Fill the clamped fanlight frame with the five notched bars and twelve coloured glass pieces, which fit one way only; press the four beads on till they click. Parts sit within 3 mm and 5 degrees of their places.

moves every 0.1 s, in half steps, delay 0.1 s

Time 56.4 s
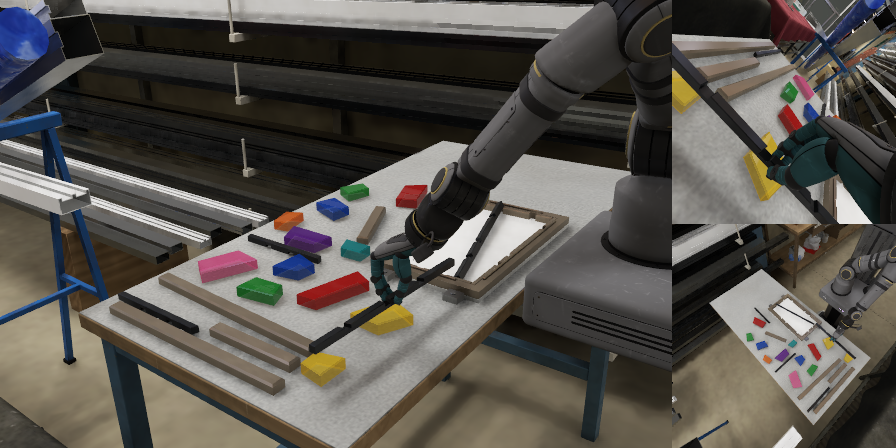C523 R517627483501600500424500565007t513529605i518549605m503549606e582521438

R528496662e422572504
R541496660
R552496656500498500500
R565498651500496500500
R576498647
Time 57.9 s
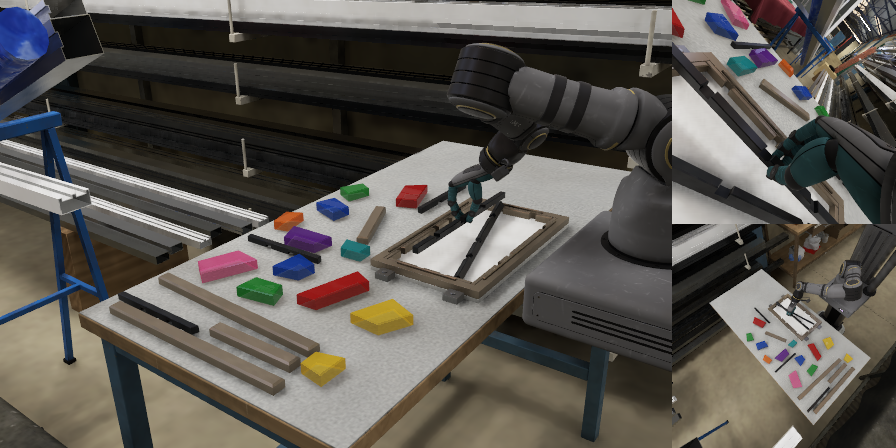C523 R559629558500600500420500560007t514529605i518549605m503548605e550548483

hold
hold
hold
hold
Rt499514495m501495498
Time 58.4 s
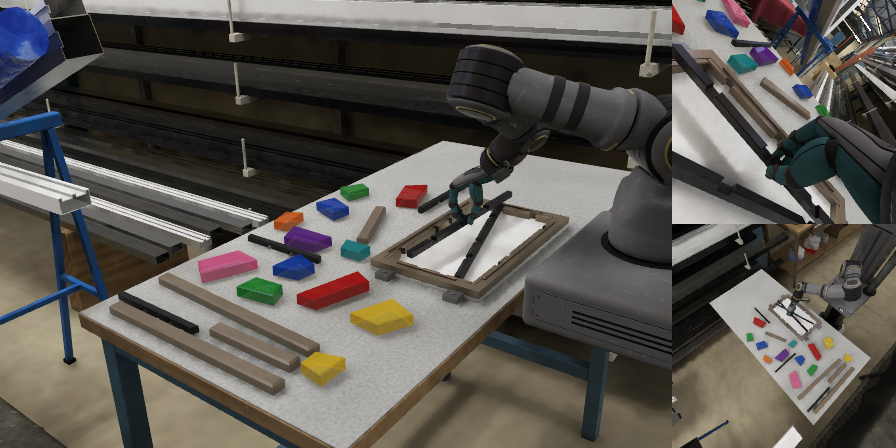C523 R559629558500600500420500561006t514529605i518549605m503547605e550548483

hold
hold
hold
R502502500496494501500
R502506500493490505500
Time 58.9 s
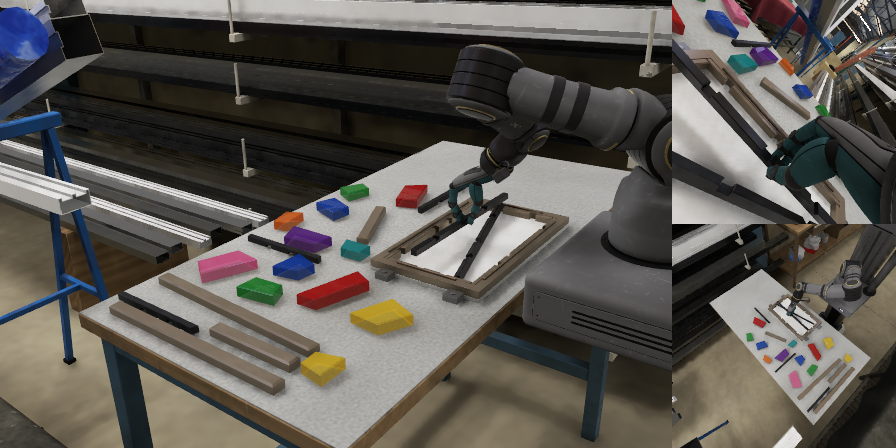C523 R559629558500600500420500561007t513529605i518549605m504548605e550548482

R504518503491486506500
R504526503490486508500
R502528502493488505500
R502524502495494503500
R500522500
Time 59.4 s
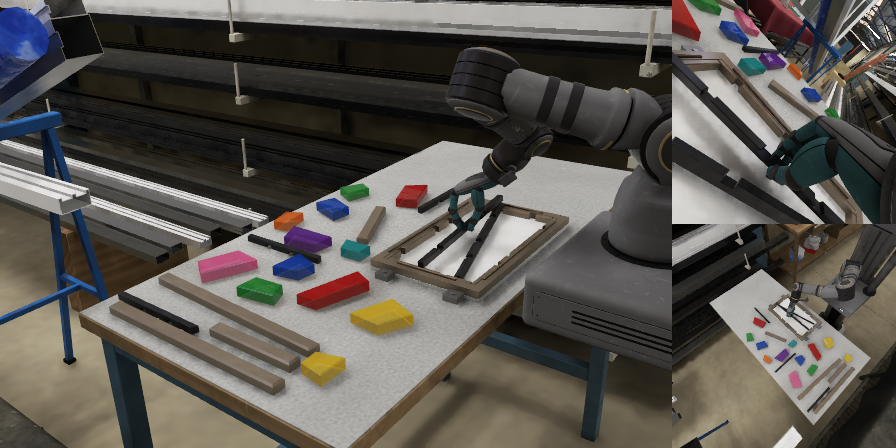C523 R559633558496600494415500553007t513529605i518549605m504548605e550550490

R500524500
R500520500
R502512500t501507498i499493497
hold
Rt501504499
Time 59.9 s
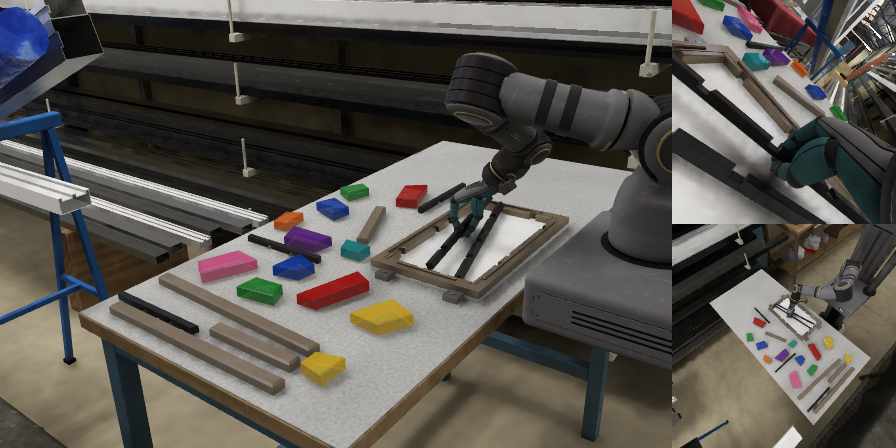C523 R559638558496600494415500553000t513536602i518545604m504543603e550552492

hold
Rt502508497i500496498
hold
R500500500t501506498i500497499m500499500
Rt500501500i500498500
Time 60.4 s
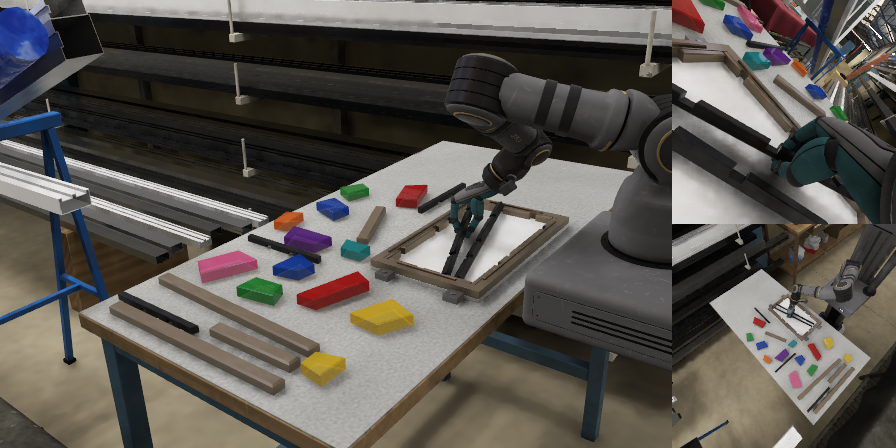C523 R559638558496600494415500553000t513537602i518545603m504543603e550552492

Rt500498500i499500500m500501500
R500486500t500498500i500500499
R500470500t500498500i500502500m500503500
R496452501500504500500t500497500i500502500m500503500
R490446500500512500500t500493500i500506500m500507500e500470465
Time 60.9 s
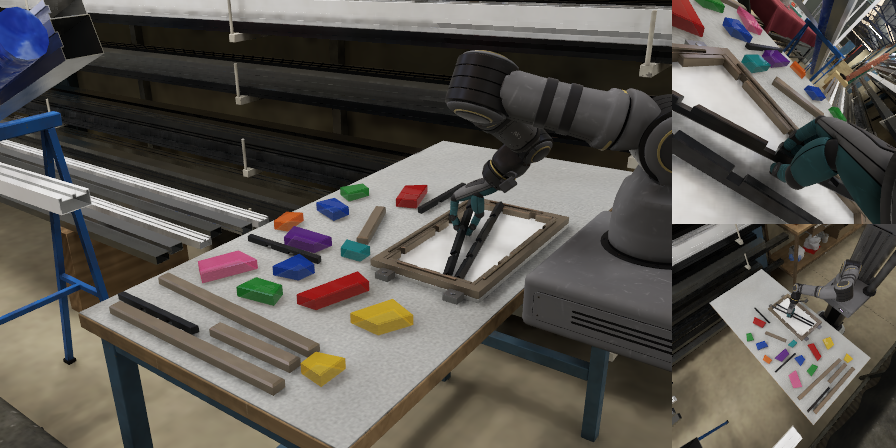C523 R559635558496600494415500553000t512533603i518547604m504546604e550551491

R474458499500532498500t500485501i500515501m500515501e495472440
R456476496502554498500t501482501i500517501m500518501e494476415
R436490492502578498500t501483501i500512501m500515501e498474394
R427498490503590496500t500494500i500502500m500505500
R430500491501582496500t500501500m500498500
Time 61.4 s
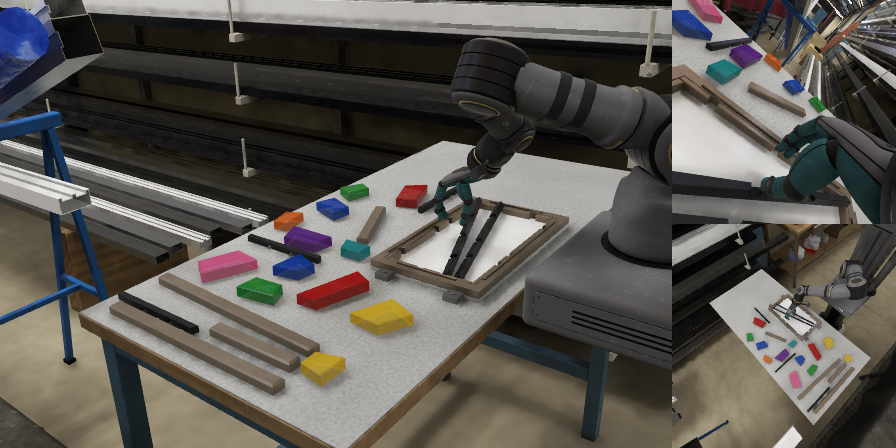C523 R551629557495600496438500579039t513513604i518565605m504566605e550545478

R444500494503568496500
R456500496502554498500
R462500495501550496500
R460498496500546498500t500501500
R458496498502544500500e493522474
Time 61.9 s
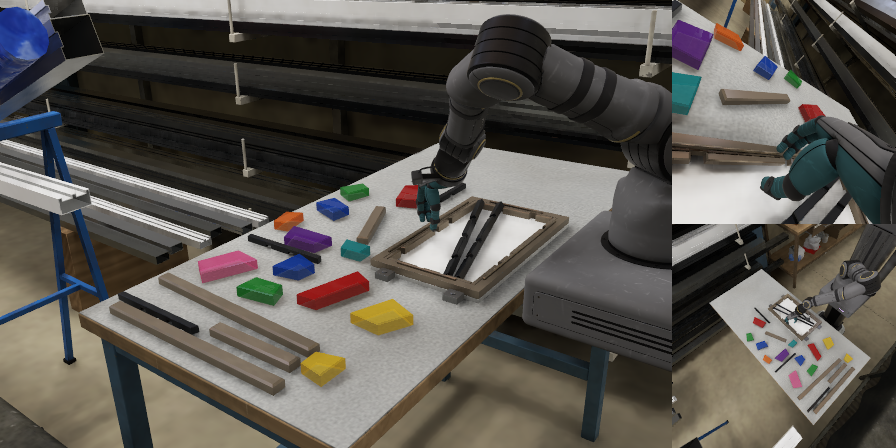C523 R540629555497600498482502598034t513516604i518563605m504563605e553537468

R460496498502544500500e472580442
R462498497500544498500
R464498497501546496500
R452500497500558498500
R436500494498578498500
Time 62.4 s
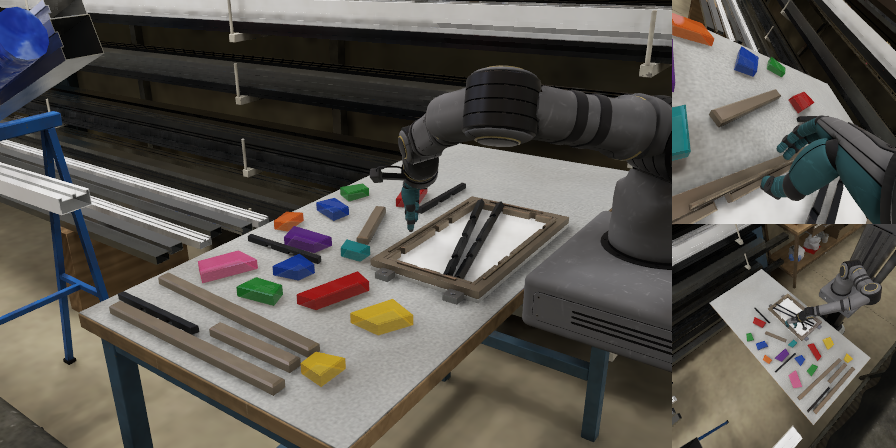C523 R530628555498600500518501598033t513516604i518563605m504563605e549555458

R432502493499584496500
R442502493499576496500
R464506497501552496500
R480508498500530500500
R492508500
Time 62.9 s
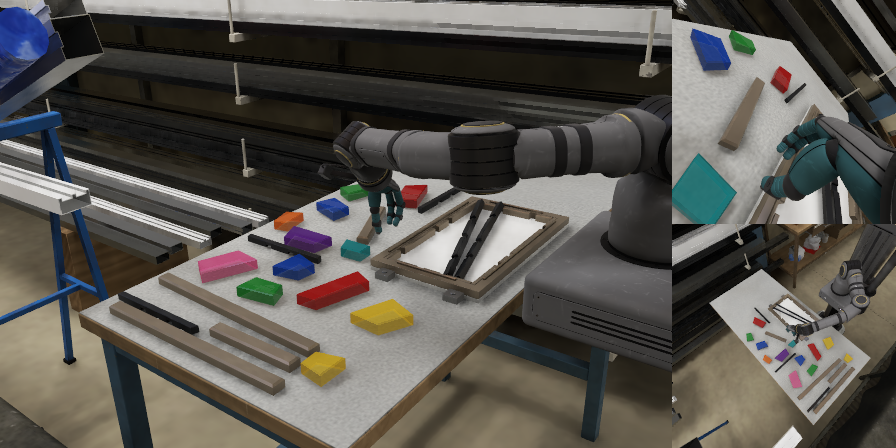C523 R519629554501600500562499579033t513516604i518563605m504563605e546569466

hold
hold
hold
hold
B504503500
B513509500
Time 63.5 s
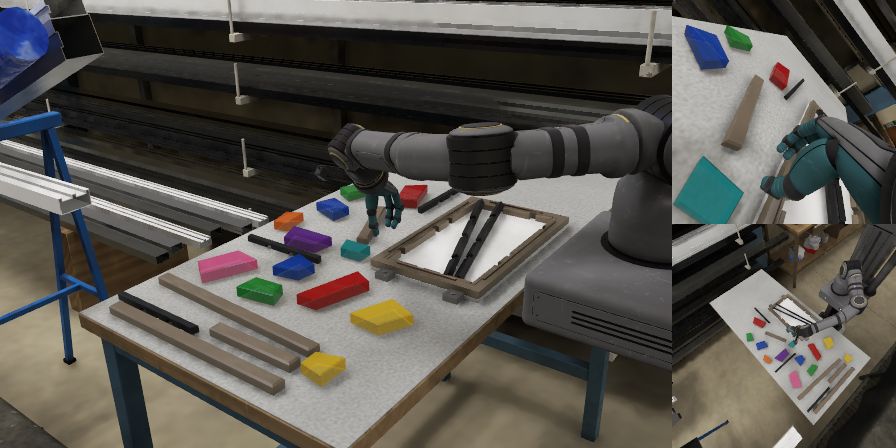C523 R518630554500600500563500577033t513516604i518563605m504563605e546569467

B525518500
R496502501 B537526501
B545532501
B551536501
B552537500
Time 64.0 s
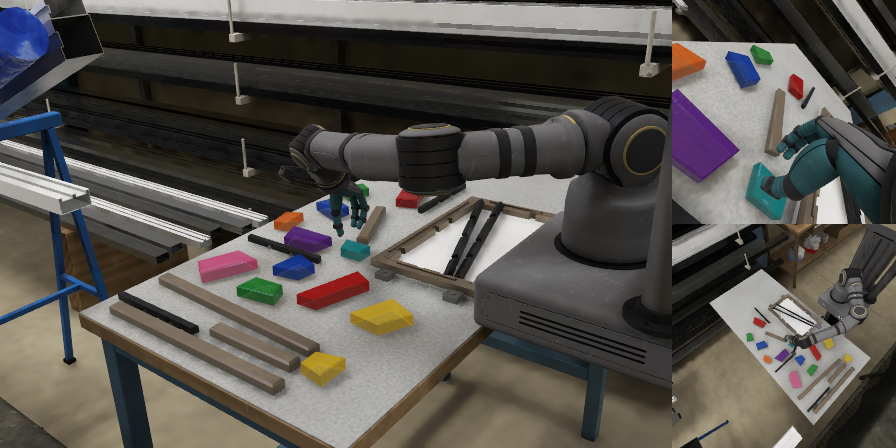C523 R495630555500600500563500578033t513516604i518563605m504563605e523569468

B551536500
B546533500
B538527501
B527519501
B514510500
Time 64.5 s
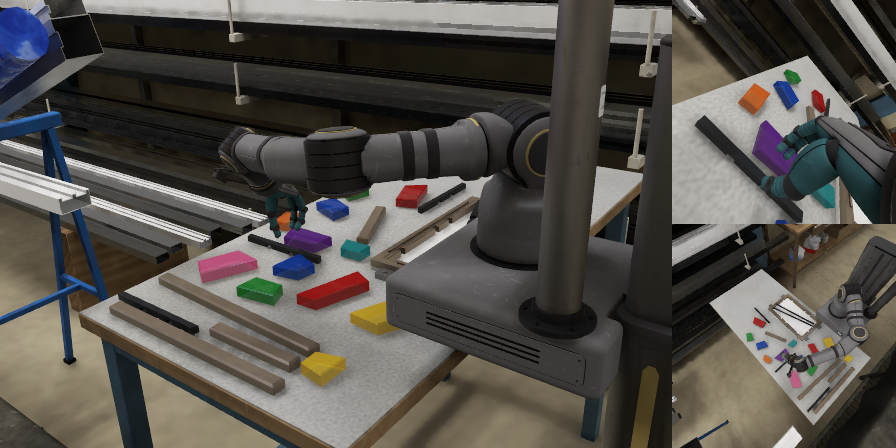C523 R469630557500600500563500578033t513516604i518563605m504562605e500569470

hold
hold
hold
hold
hold
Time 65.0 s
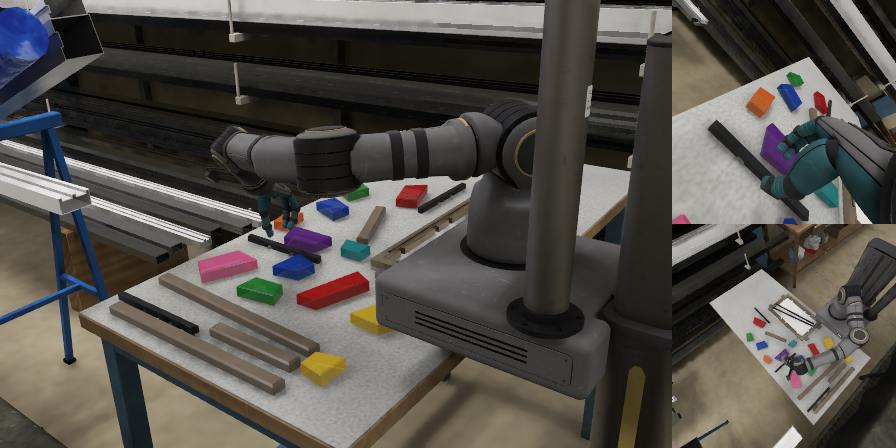C523 R468630557500600500563500578033t513516604i518563605m504562605e495569470

hold
R496512501
R490522500500502500500
R490530500
R496526501
R500520500500500500500
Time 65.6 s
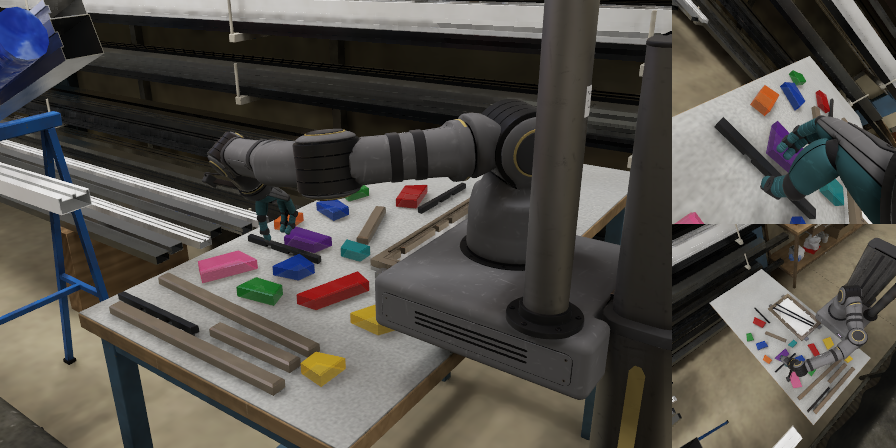C523 R466633557500600500564500577033t513516604i518563605m504562605e495572472

R502510502
R506504509
R513500517
R518500522
R515500517m499501501
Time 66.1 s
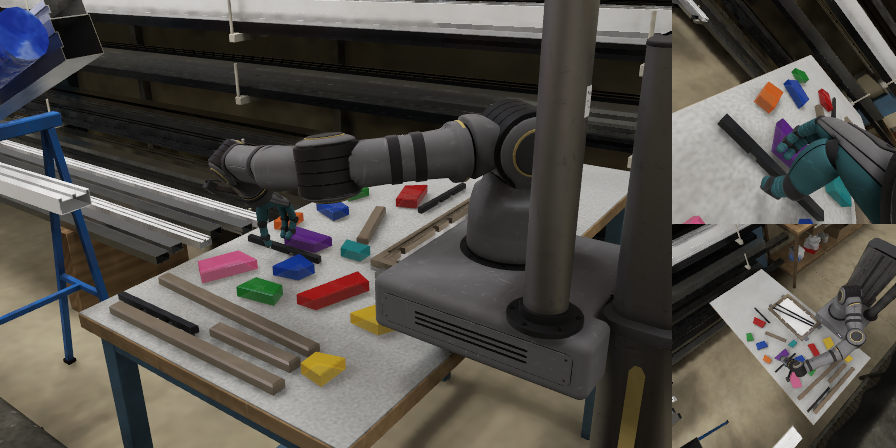C523 R467635559500600500563500577032t513516604i518562605m504562605e495572473

R502502502
R488506486
R485516481
R488522486
R495522495
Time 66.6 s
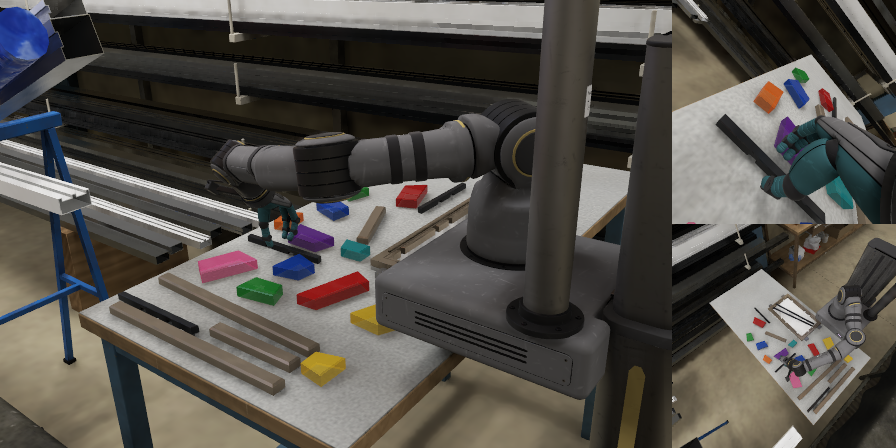C523 R467636558500600500563500577033t513516604i518562605m503562606e495572473

R498516500
R502510502
hold
Rm501501499
hold
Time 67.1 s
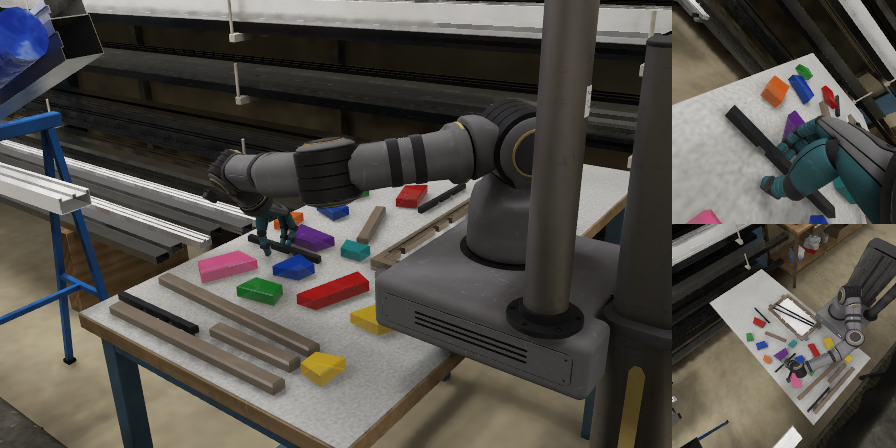C523 R466640557500600500563500577032t513516604i518562605m504561605e496574473

Rm501502500
Ri500501500
R502500502t500504500i500496500m500497501
R503500505
R505500505t500505500m499495500
R505500505t500504500i500496500m499495500
R505500505t500504500m500495500
R505500507t499504500i500497500m500495500
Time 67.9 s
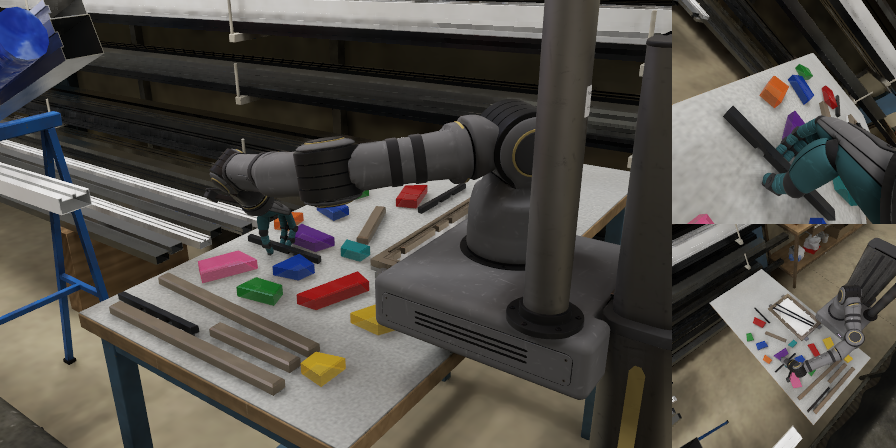C523 R466640558500600500563500577023t513521604i518557605m503556605e496574473

R505500507t499504500i500496500m500495500
R505500507t500505500m500495500
Rt500505500i500496501m500495500
Rt500505500i500496501m500494500
Rt500505500i500495500m500494500
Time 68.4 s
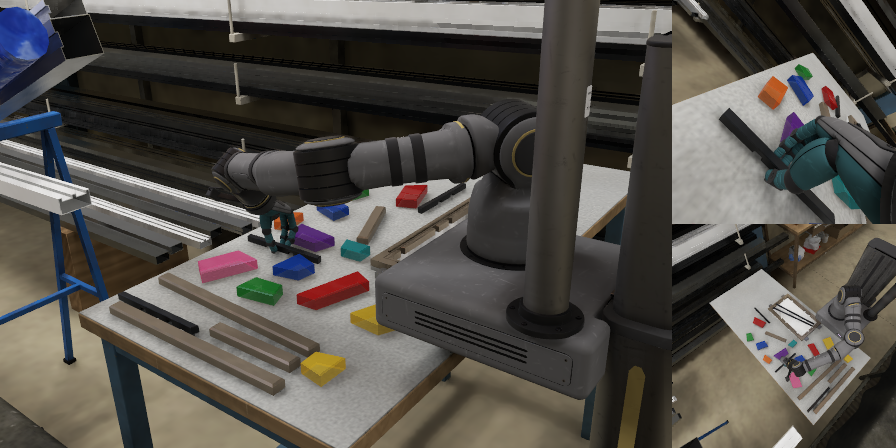C523 R467640559500600500563500577013t513525605i518553605m503550606e495574474

Rt500501499i500493499m500499499
Rt500501499i500493499m500500499
Rt500504499i500498500m500497499
Rt501510498i500497498m500495499
Rt501515496i499494497m500494498
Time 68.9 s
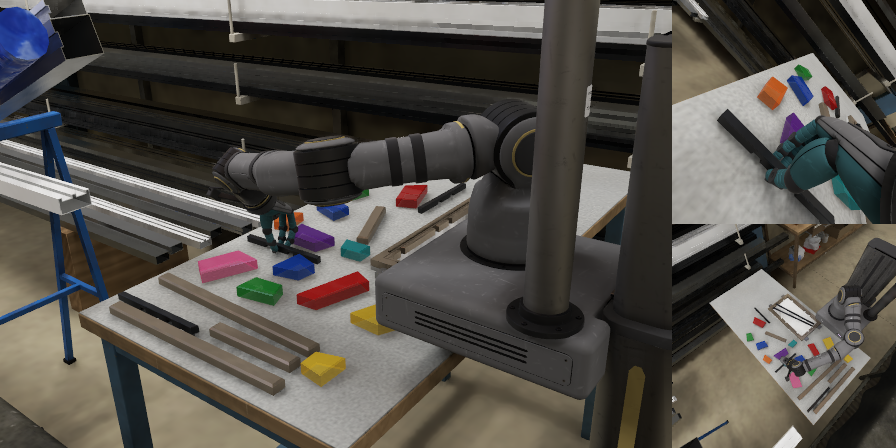C523 R467639559500600500563500577009t513526605i518547606m503547606e495574474

Rt502517495i499491496m501494497
Rt501516495m501493497
R500492500
R500476500
R502454502e500486492
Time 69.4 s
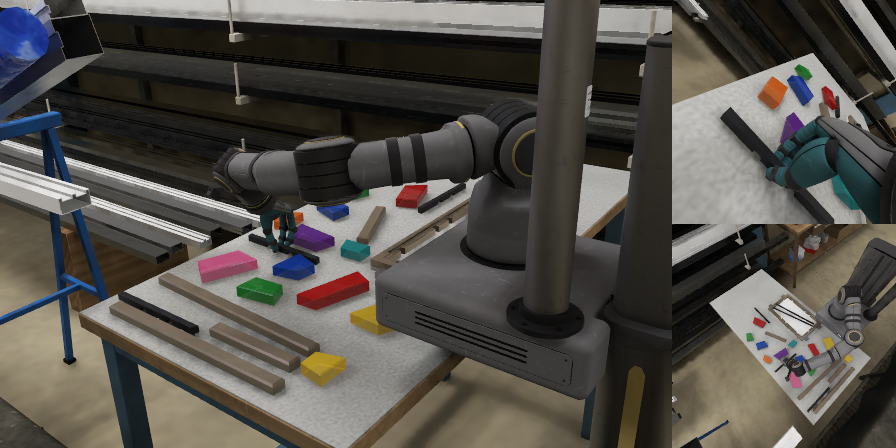C523 R467639559500600500563500577007t513528605i517547605m504547606e495574473

R504436503500498500500
R514436503500486500500
R528448501500468500500
R553466502500444500500
R575482502500422500500
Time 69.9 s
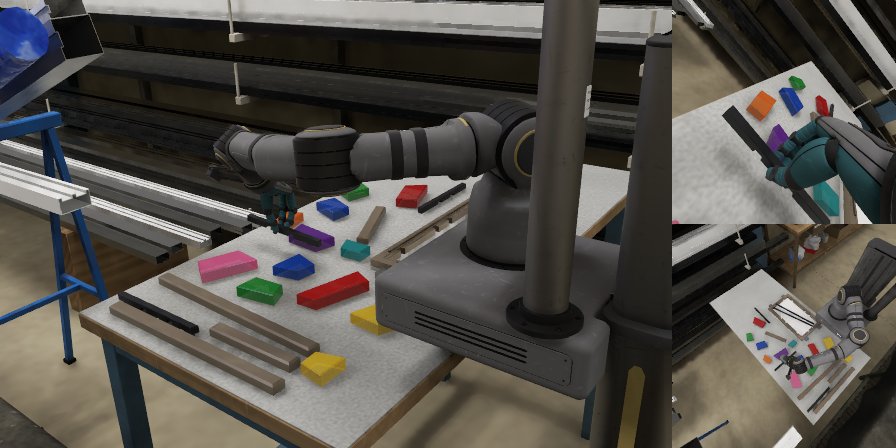C523 R470628559500600500554500584007t513528605i517547605m504547606e496565466

R585494502500416500500
R583500503500422498500
R573502504500434498500e538358546
R568504505500440498500e563336597
R561508501498452498500e595334642
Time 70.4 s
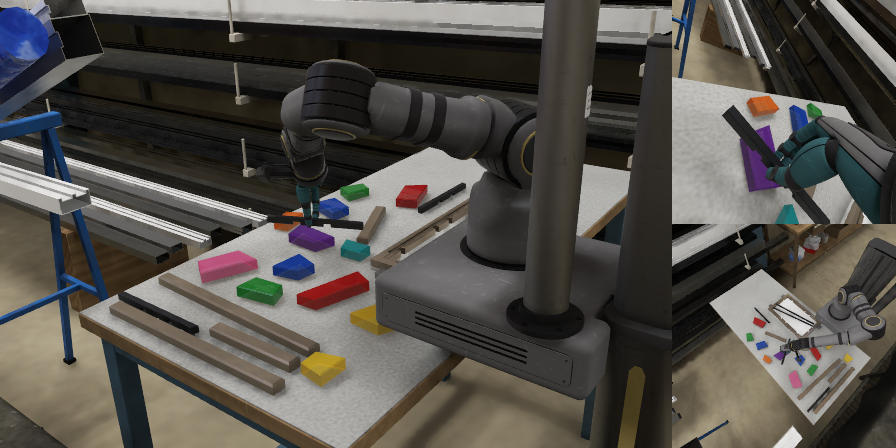C523 R484627559499600499506501600007t513528605i517547605m504547606e501544465

R553506500498460498500e624352664
R535494500500466500500e636392652
R526484505504468503500e622432617
R526484505504470501500e600460582
R528492503502470502500e579476558
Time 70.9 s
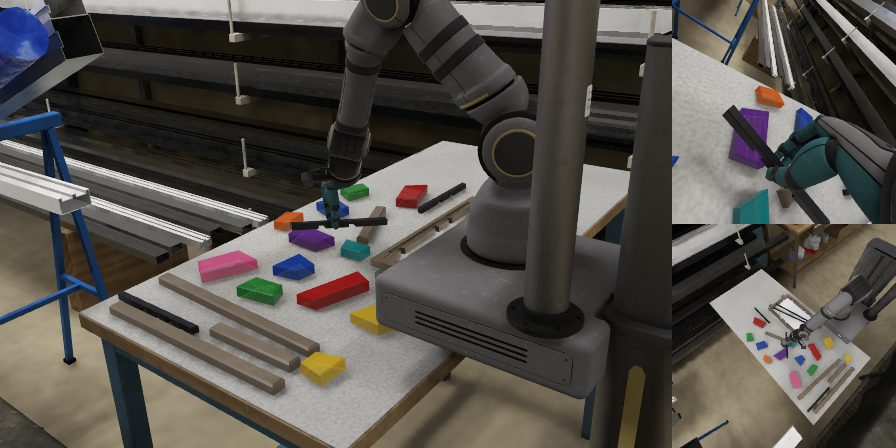C523 R495628559501600499475501597007t513528605i517547605m504547606e524516495

R530498502498470502500e568486548
R541500500498464502500
R553500500498454500500
R564500498498446500500
R568500497498442502500
